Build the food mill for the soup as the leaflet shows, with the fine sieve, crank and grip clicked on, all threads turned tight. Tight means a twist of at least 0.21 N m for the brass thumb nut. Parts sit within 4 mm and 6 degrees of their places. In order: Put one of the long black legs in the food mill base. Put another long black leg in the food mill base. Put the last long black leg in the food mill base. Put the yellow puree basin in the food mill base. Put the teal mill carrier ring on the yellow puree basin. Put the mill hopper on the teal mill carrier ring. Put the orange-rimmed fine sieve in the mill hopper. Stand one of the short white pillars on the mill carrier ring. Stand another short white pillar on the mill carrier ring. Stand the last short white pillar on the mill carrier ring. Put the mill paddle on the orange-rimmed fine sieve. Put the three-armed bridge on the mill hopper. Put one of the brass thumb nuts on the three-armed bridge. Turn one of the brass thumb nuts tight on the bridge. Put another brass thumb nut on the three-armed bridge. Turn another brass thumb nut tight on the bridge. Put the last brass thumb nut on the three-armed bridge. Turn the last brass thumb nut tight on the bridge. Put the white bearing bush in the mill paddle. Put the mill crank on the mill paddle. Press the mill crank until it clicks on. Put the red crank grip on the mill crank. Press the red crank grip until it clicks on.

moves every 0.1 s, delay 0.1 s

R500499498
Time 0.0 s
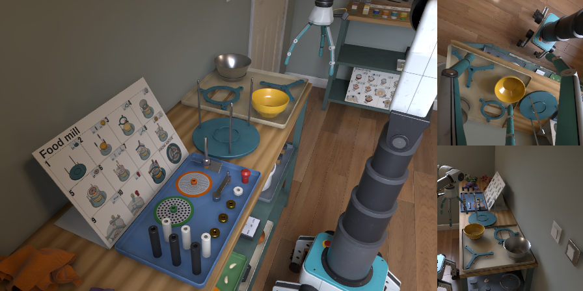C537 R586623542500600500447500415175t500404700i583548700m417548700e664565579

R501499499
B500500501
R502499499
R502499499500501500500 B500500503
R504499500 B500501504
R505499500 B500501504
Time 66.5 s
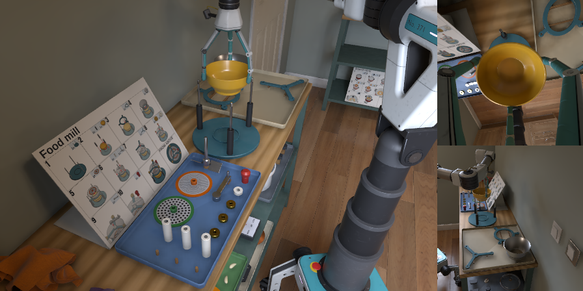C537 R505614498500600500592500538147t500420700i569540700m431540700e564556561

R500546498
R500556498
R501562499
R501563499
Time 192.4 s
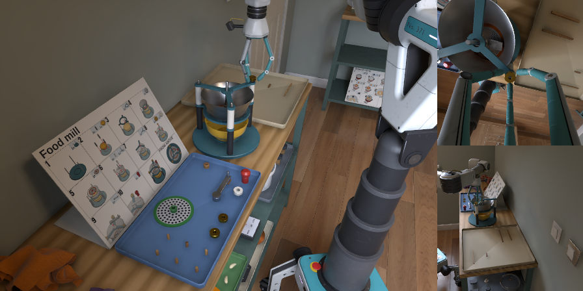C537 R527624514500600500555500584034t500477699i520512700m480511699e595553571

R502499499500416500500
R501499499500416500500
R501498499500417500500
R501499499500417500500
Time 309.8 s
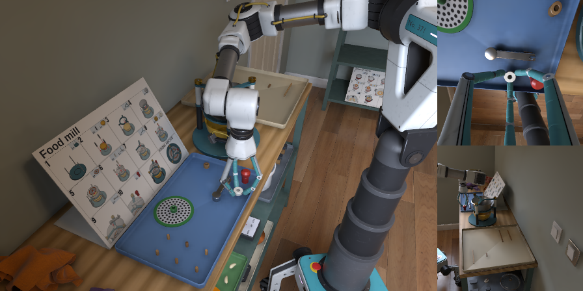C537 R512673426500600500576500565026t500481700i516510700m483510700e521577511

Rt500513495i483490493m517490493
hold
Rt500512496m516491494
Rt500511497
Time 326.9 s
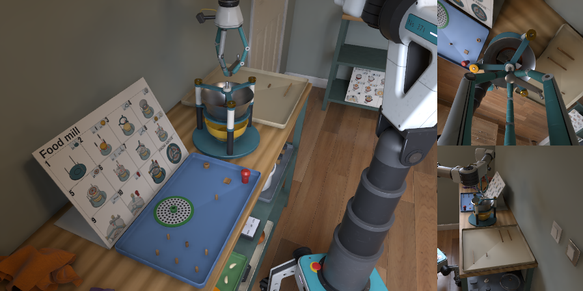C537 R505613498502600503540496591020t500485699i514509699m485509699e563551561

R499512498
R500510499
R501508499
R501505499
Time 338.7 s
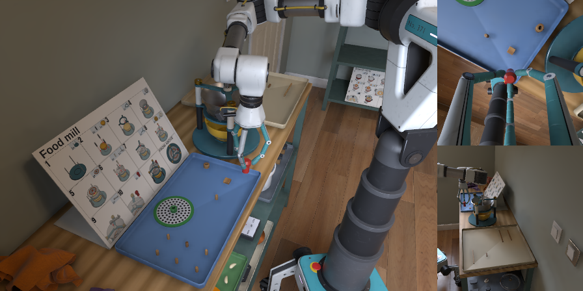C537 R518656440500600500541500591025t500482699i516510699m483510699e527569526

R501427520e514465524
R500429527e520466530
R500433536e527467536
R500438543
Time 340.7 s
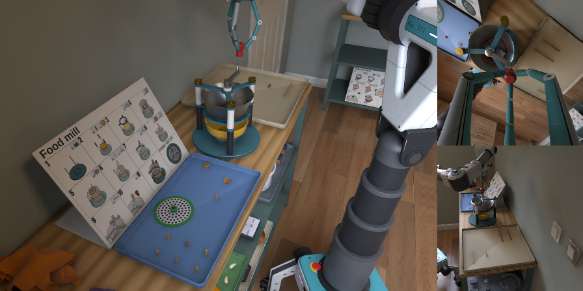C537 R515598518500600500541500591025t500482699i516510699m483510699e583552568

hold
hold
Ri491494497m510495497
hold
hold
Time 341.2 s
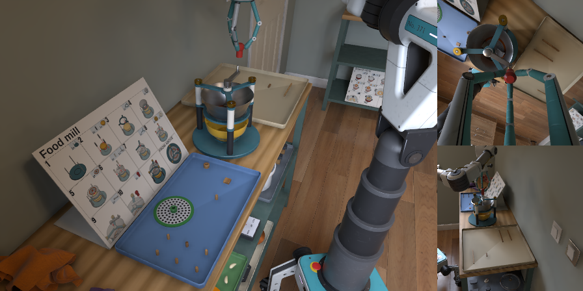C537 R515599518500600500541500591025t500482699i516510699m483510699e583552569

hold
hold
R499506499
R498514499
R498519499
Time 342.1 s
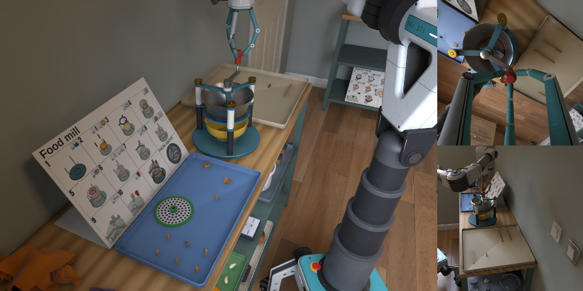C537 R514605519500600500541500591025t500482699i516510699m483510699e584553569

R501509498
hold
R501504499
hold
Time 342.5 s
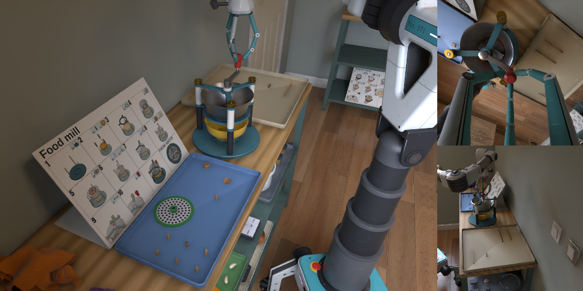C537 R514608518500600500541500591025t500482699i516510699m483510699e585553569

hold
hold
hold
Ri490495497m509493497
hold
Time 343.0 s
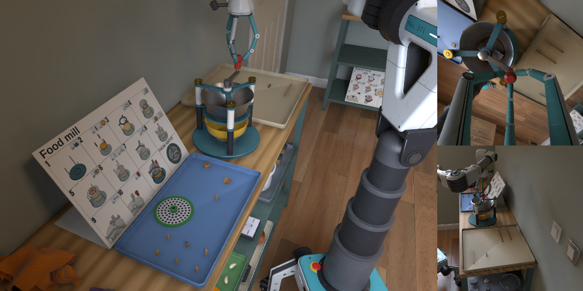C537 R514609519500600500541500591025t500482699i516510699m483510699e585553569

hold
R501502499
R501506499
R501508499
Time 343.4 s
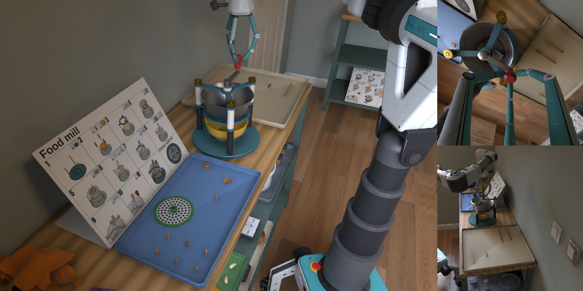C537 R514609519500600500541500591025t500482699i516510699m483510699e585553569

R502508499t500505499i493496498m507496498
R502505499t500502499i498499499m503499499
Rt500499500i501500500m499500500
Rt500499500i501501500m499501500
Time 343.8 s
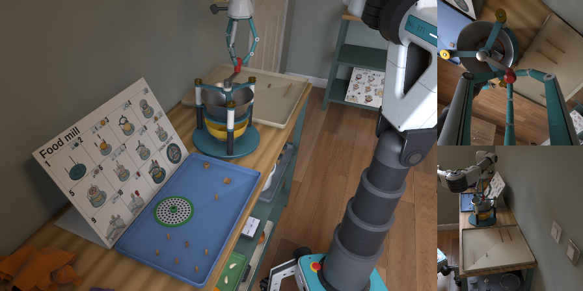C537 R514612519500600500541500591026t500481699i516510699m482510699e586554569

R501500499t500498500i501501500m498501500
Rt500498500i502501500m498501500
Rt500497500i502501500m498501500
Ri502501500m498501500
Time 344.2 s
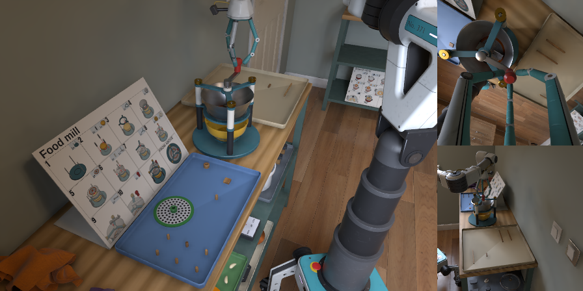C537 R514612519500600500541500591032t500478699i519512699m480511699e586554569

R501498498t500498500i502501500
R501495498
R501491499
R501488499i501500500
R501487499
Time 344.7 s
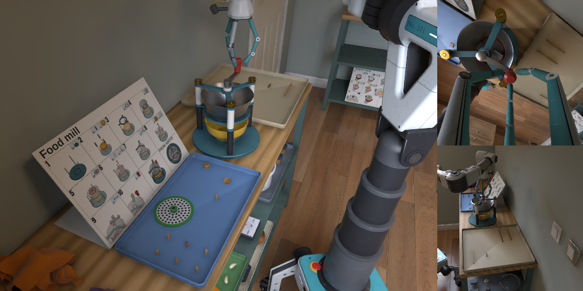C537 R514611519500600500541500591036t500476699i521513699m479512700e585554569

R501487499t500499500
R501488499
R501491499
hold
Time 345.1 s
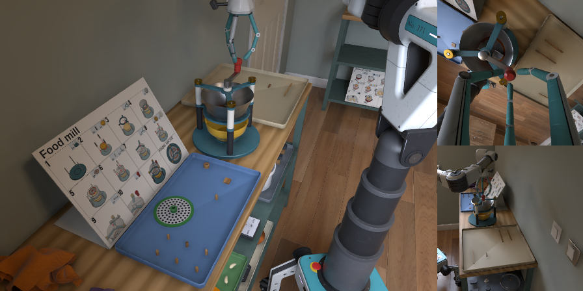C537 R514608519500600500541500591037t500475699i521513699m479512700e585553569

hold
hold
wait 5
Rt500504500i496497500m505497500
Rt500510500i491494500m510494500
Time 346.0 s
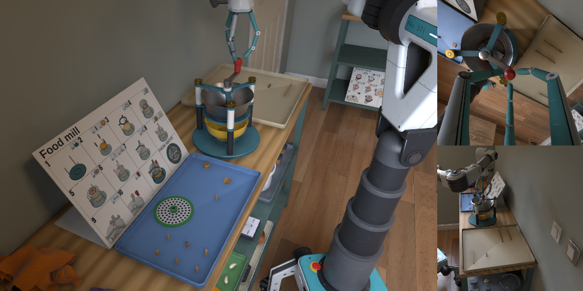C537 R514607519500600500541500591037t500475699i521513699m479512700e585553569

Rt500511500i490494500m510494500
Rt500510500i492495500m505497500
Rt500504500i496498500m504498500
Ri496498499m505497499
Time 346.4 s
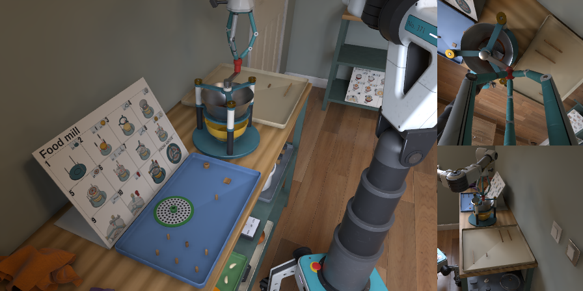C537 R514607519500600500541500591012t500488699i510506699m489506700e585553569

Rt500510496i486492494m516491494
Rt500503499i497498499m504498499
Rt500508497i491495496m509495496
R502499499t500497502i504503502m496503502
R502501499
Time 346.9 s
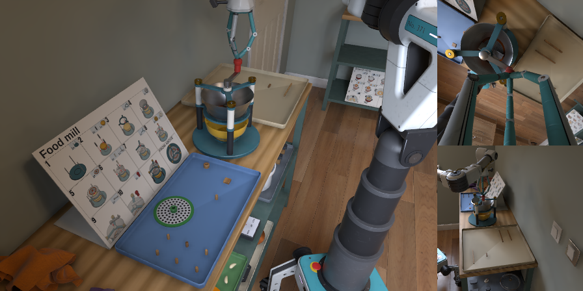C537 R514607519500600500541500591000t500493697i505502697m496502698e585553569

R503505500
R502508500
R502512500m497502501
R502515501m496502502
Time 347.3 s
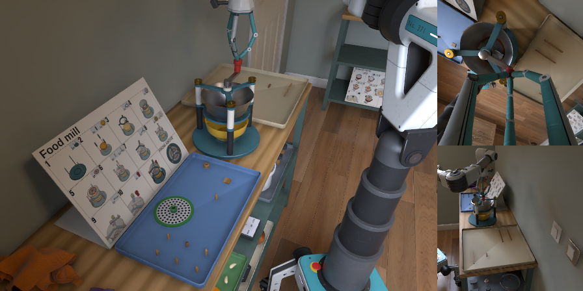C537 R515608519500600500541500591006t500490699i509505699m494504698e585553569

R502517501m495503502
R502517501m496502502
Rt500505498i494496498m503498500
Rt500506498i492495498m505497500
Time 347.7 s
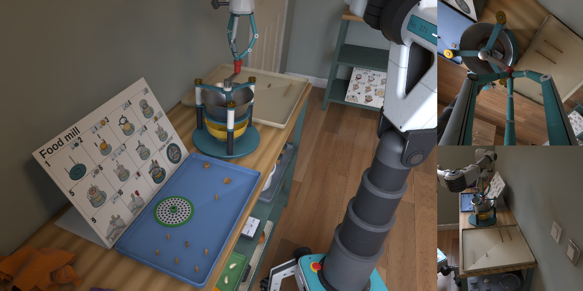C537 R515608519499600500541501591006t500490699i510506698m494504696e586553569

R501516501
hold
hold
R501511501
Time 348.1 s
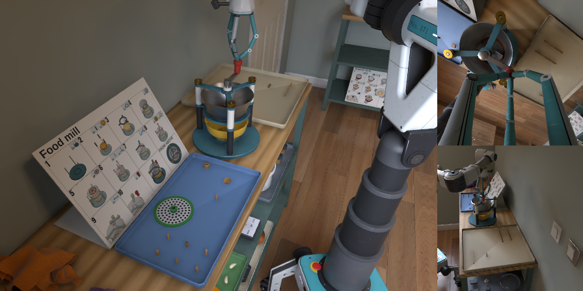C537 R515608519498600500541501591006t500490698i510506698m494504696e587553569

R502507500
R502503500
R502500500
R502498500t500501500i497499499m499500501
R502497500t500492500i506504500m488507502
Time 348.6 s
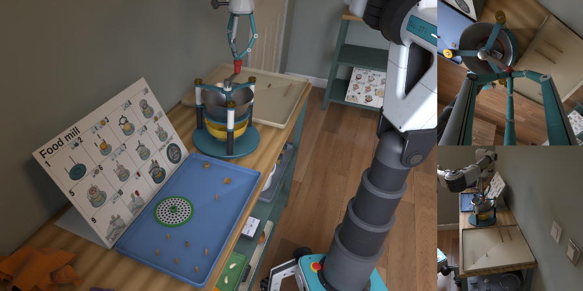C537 R515608519499600500541501591004t500490698i509505699m497502697e586554569

R502496499t500486501i512507501m482510503
R502496499t500485501i513507501m483510502
R501499498t500491501i507504501
R501504498t500498500m497502500
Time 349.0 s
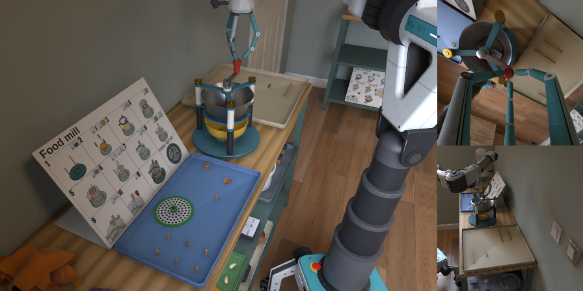C537 R515608520500600500541500591033t500476699i519511699m481511699e586553569

R501508498
R502510499
R502510499
R502509499
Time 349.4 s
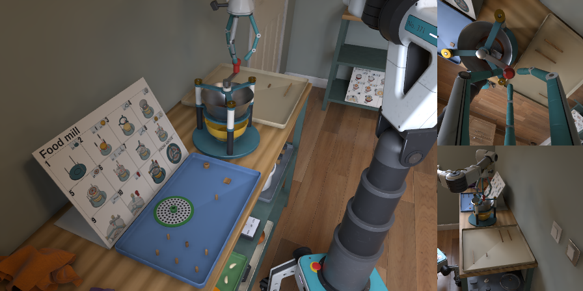C537 R515610520500600500541500591039t500474699i522512700m478513699e586554569

R501506498
hold
hold
Rt500502500i497499500m502499500
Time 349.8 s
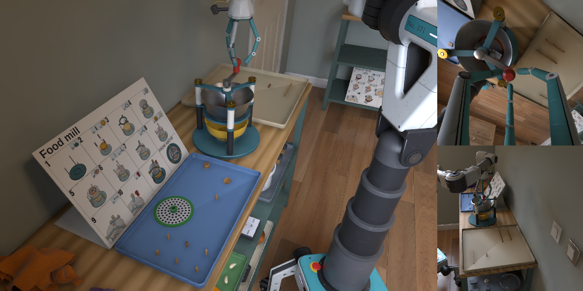C537 R515612519500600500541500591039t500474699i522512700m478513699e587554569

Rt500505500i495497500m504498500
Rm504498500
Rt500499500i497498500m504498500
Rt500503499i496498498
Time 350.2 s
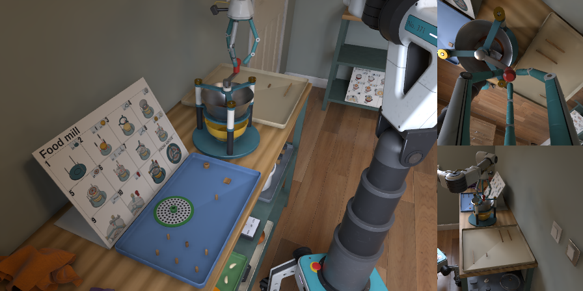C537 R515612519500600500541500591031t500477700i518511700m481511699e586554569

Rt500509497i490494496m508495497
Rt500515496i485491495m513492495
Rt500515496i485489494m513492495
Rm511493496
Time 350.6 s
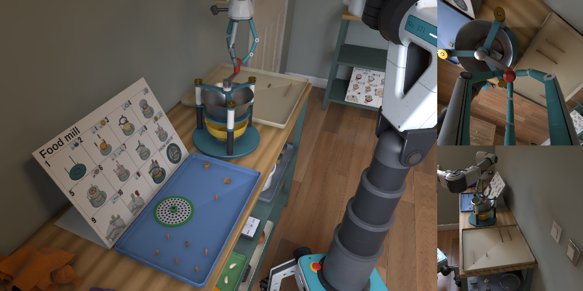C537 R515613519500600500541500591024t500479699i516510699m487508698e586554569

R501497497t500509497i490492496m505496498
R500495495t500509498
R499494493i491491497
R498493492
R498493492
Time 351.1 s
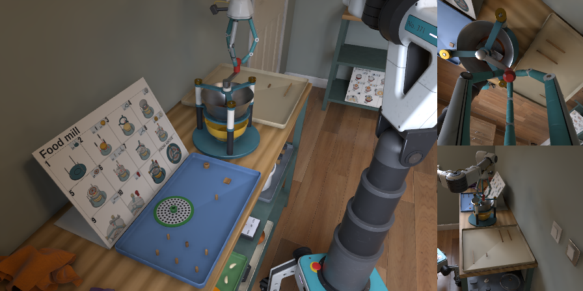C537 R514612518500600500541500591025t500478699i516510699m486508698e586554569

R499493492
R499495493
Rt500510497i489488495m508495497
Rt500511496i487486494m510493496
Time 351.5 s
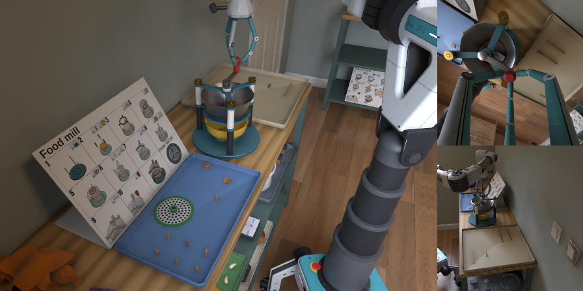C537 R514610517500600500541500591025t500480699i516511699m486509698e583554569

Rt500512496i486485493m512491495
hold
Ri486485494
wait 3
R502499498499501500500
R503501499499502500500
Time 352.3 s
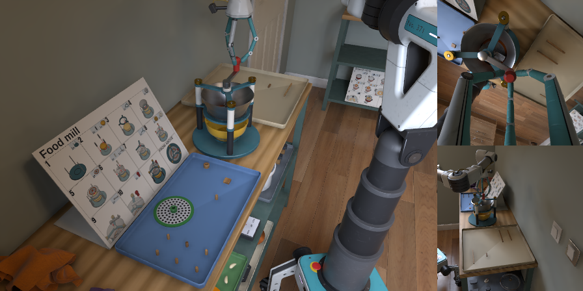C537 R514610517500600500541500591024t500480699i516511699m486509698e583554568

R504502501
R505503501500502500500t500509498i490488496m508493497
R504502501t500503499i496496499m503498499
Rt500500499i500501500m500501500
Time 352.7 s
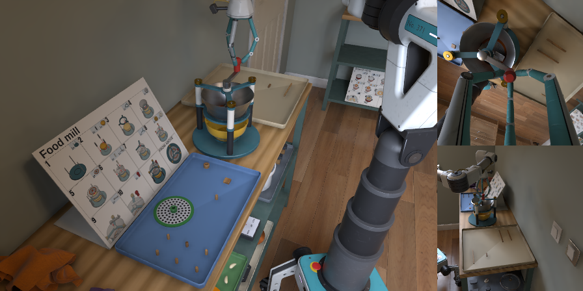C537 R514611517500600500543500590025t500480699i516511699m486509698e584554569

Rt500499500i501501500m499501500
Rt500498500i501501500m498501500
Rt500498500i502500500m498501500
Rt500495500i506503500m494503500
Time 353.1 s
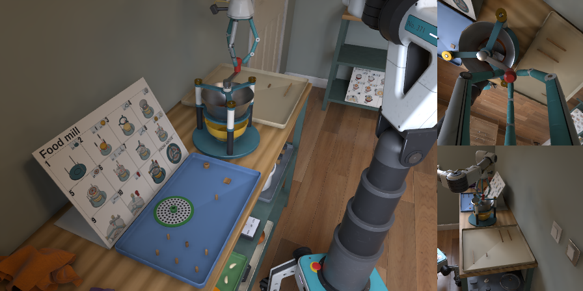C537 R515612517500600500543500590029t500478699i518513699m484511698e585554569

Ri506502500m493503501
Rt500496501m494502501
Rm496501501
R501497499
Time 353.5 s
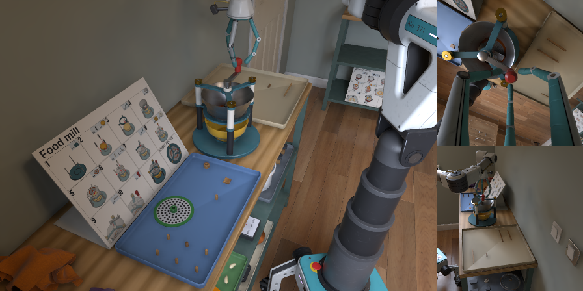C537 R515612517500600500543500590042t500472699i524515699m477514699e585554569

R501490499
R501480499
R501468498
R501459498
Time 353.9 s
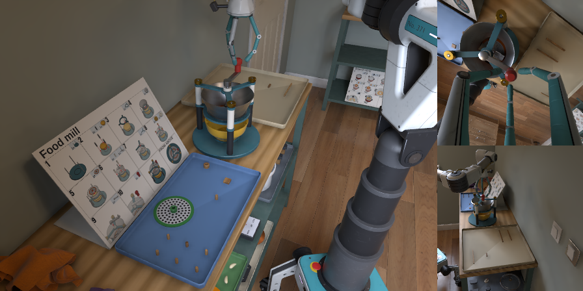C537 R515608518500600500543500590043t500472700i524515699m476514699e585554569

R502457498
R502460499
R502468499
R502476499
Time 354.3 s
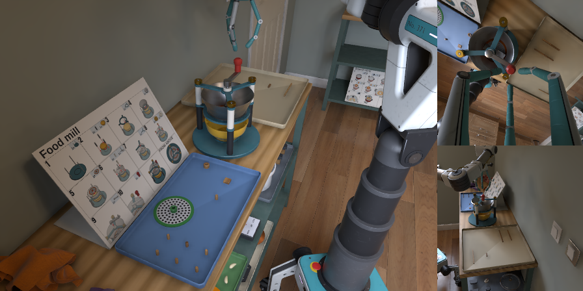C537 R515596517500600500543500590043t500472700i524515699m476514699e582552568

hold
R501492499
hold
hold
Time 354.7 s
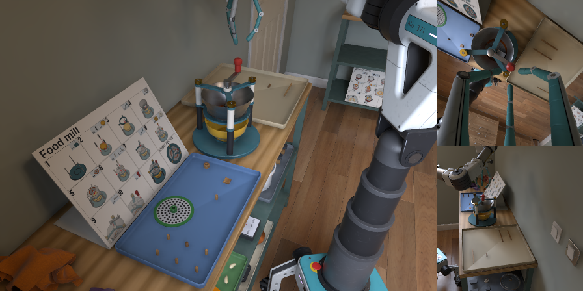C537 R515592517500600500543500590043t500472700i524515699m476514699e580551568

hold
hold
hold
hold
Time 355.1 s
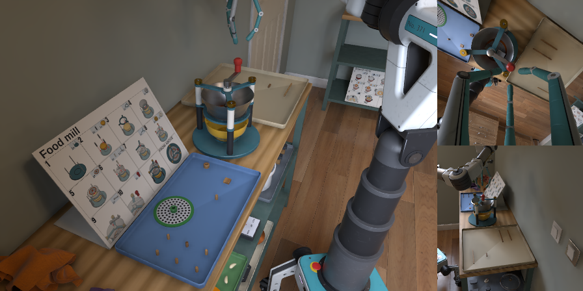C537 R515592517500600500543500590043t500472700i524515699m476514699e580551567

hold
hold
hold
